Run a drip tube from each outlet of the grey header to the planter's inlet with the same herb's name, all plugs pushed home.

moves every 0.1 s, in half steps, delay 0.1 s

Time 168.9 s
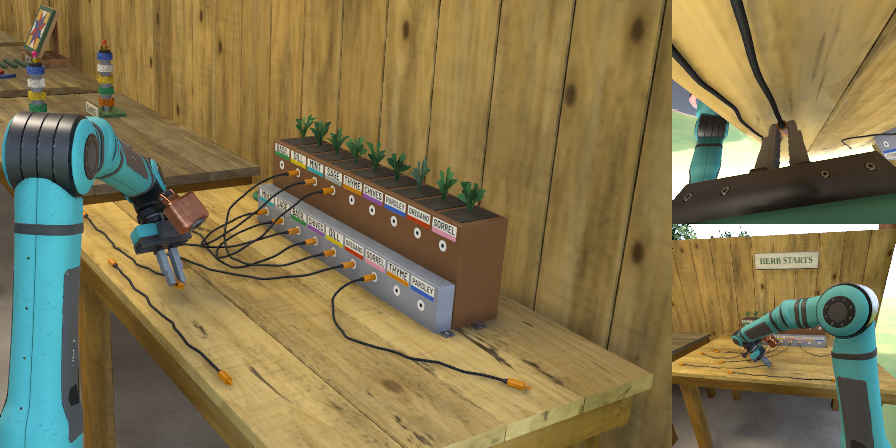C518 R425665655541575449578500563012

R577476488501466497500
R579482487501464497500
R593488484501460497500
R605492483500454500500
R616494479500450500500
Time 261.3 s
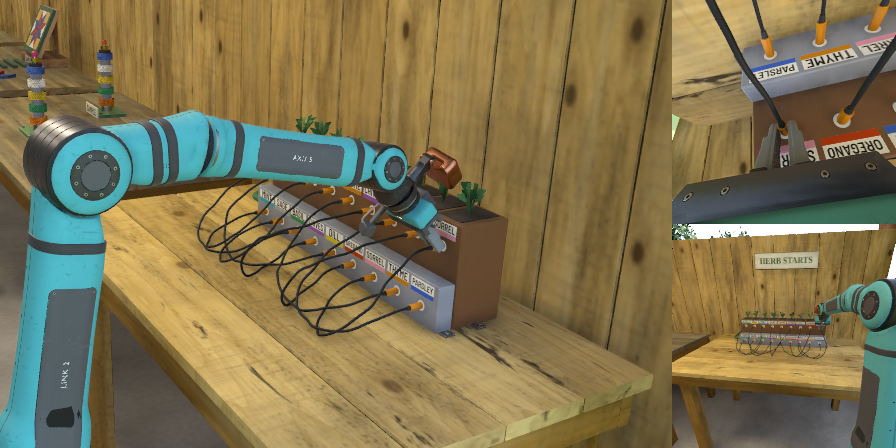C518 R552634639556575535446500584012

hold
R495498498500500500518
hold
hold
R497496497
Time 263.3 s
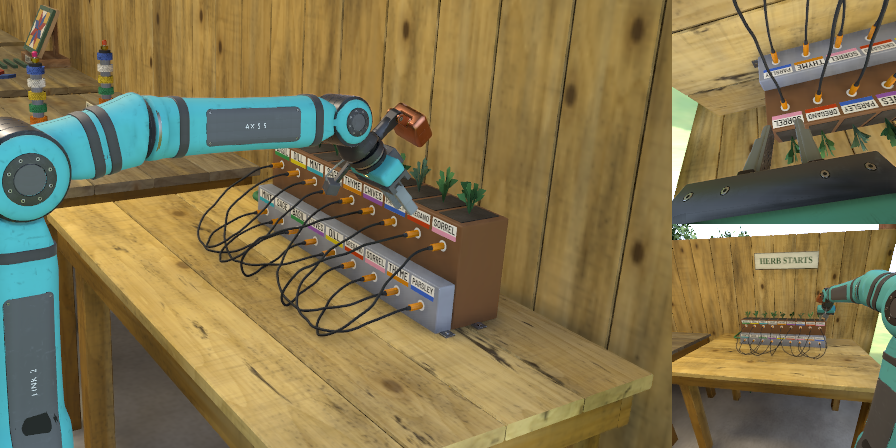C518 R535611628556575535446500584030

hold
hold
hold
hold
hold
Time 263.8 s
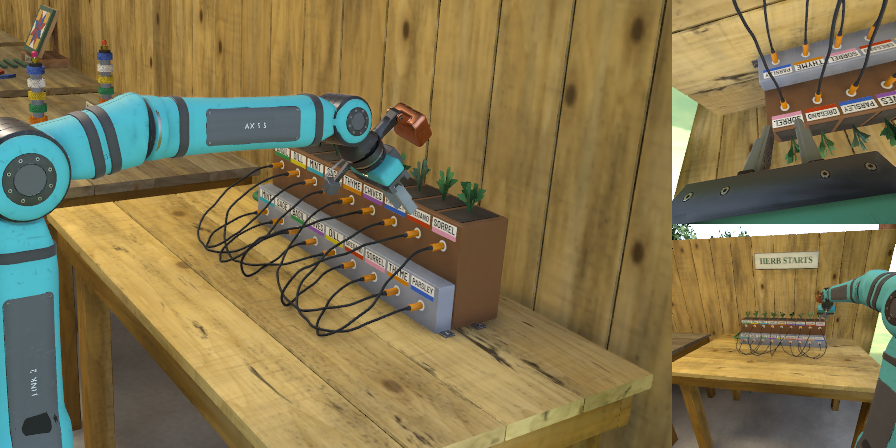C518 R535611628556575535446500584030

hold
hold
hold
hold
hold
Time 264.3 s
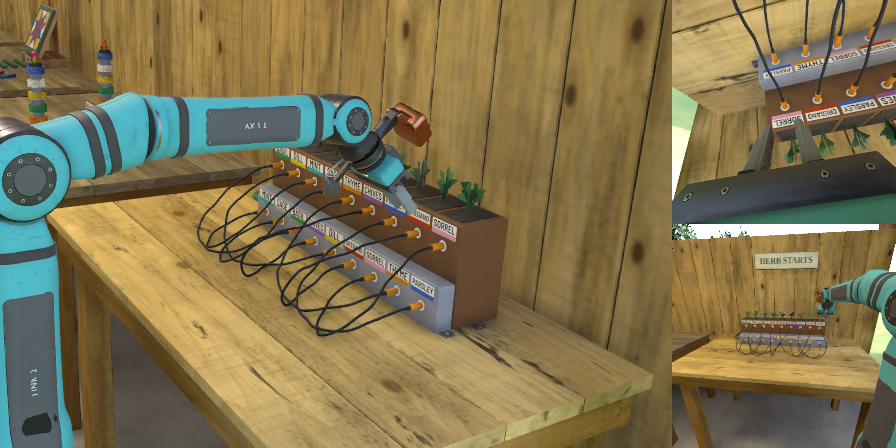C518 R535611628556575535446500584030

done
